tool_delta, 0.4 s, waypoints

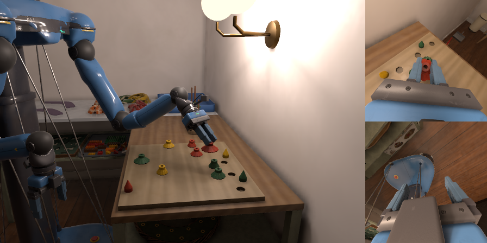R -439 513 721, 0 100 0, -31 0 -95, 94. L 104 337 876, 53 64 -55, -72 0 -70, 24. Base. Camera 1276, 0 29 96, 100 -1 0

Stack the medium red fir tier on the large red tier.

L444415385517500485476 B500500500
